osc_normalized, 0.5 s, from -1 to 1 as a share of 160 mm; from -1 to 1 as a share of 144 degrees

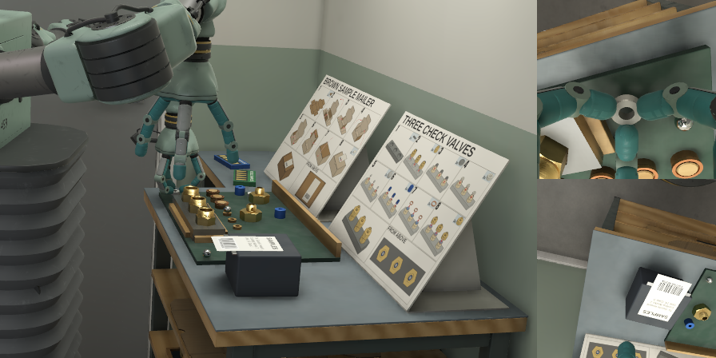R 403 -134 256, 0 0 -100, 0 100 0, 142, tips 0 -82 147, 71 41 147, -71 41 147. L 339 477 28, 0 0 -100, -49 87 0, 18, tips 0 17 132, 15 -8 132, -15 -8 132. Base. Camera 502 -1451 572, 2 97 -25, 100 0 7

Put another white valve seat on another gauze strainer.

[0.002, -0.001, -0.001, 0.000, 0.000, 0.000, -1.00, 0.000, 0.000, 0.000, 0.000, 0.000, 0.000, 0.000, 0.000, 0.000, 0.207, -0.493, 0.323, 0.000, 0.000, 0.000, 0.95, 0.000, 0.000, 0.000, 0.000, 0.000, 0.000, 0.000, 0.000, 0.000, 0.000, 0.000, 0.000]
